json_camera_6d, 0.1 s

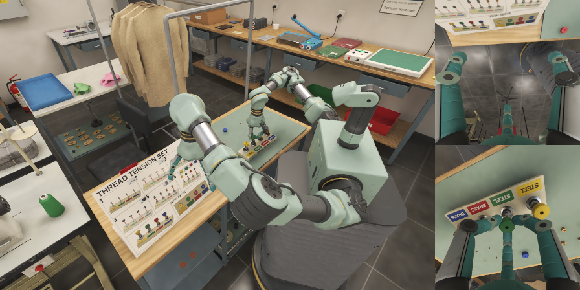R 198 -46 1203, 2 75 66, -99 -6 11, 21, tips 0 -19 146, 15 9 146, -16 10 146. L -69 88 722, 3 75 66, 33 -63 71, 142, tips 0 82 147, 71 -41 147, -71 -41 147. Base. Camera 1664, -3 -75 -66
{"right": {"position": [0.198, -0.046, 1.203], "rotation": [-0.121, 0.658, -0.743, -0.992, -0.063, 0.105], "gripper": 0.021, "thumb": [0.000, -0.019, 0.146], "index": [0.015, 0.009, 0.146], "middle": [-0.016, 0.010, 0.146]}, "left": {"position": [-0.069, 0.088, 0.722], "rotation": [-0.944, -0.197, 0.265, 0.329, -0.628, 0.706], "gripper": 0.142, "thumb": [0.000, 0.082, 0.147], "index": [0.071, -0.041, 0.147], "middle": [-0.071, -0.041, 0.147]}, "base": [0.000, 0.000, 0.000]}

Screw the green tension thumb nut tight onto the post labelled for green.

{"right": {"position": [0.198, -0.042, 1.206], "rotation": [-0.121, 0.658, -0.743, -0.992, -0.063, 0.105], "gripper": 0.006, "thumb": [0.000, -0.007, 0.140], "index": [0.003, 0.000, 0.139], "middle": [-0.003, -0.001, 0.138]}, "left": {"position": [-0.069, 0.088, 0.722], "rotation": [-0.944, -0.197, 0.264, 0.329, -0.628, 0.706], "gripper": 0.142, "thumb": [0.000, 0.082, 0.147], "index": [0.071, -0.041, 0.147], "middle": [-0.071, -0.041, 0.147]}, "base": [0.000, 0.000, 0.000]}
